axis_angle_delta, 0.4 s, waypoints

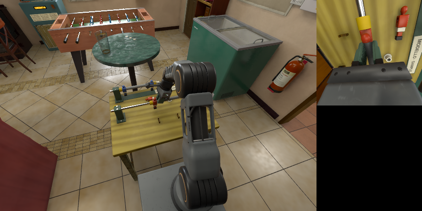R 558 -15 93, 0 29 -96, 100 1 0, 18. Camera 15 143 692, 63 -17 -76, -26 -97 0

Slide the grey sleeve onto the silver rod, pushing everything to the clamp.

position: -0.1 9.0 -0.1; rotation: 0.99 0.13 0.06 1.4; gripper: 0.0
